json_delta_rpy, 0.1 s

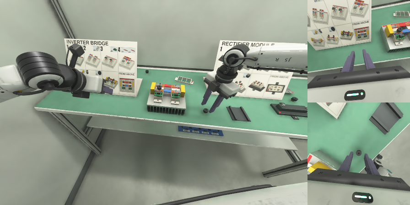R 469 -339 51, 0 0 -100, -96 -27 0, 45. L 548 143 149, 62 -18 -77, -29 -96 0, 32. Base. Camera 149 -12 473, 67 -10 -73, -15 -99 0

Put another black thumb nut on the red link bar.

{"right": {"position": {"x": -0.1, "y": -0.5, "z": -6.5}}}
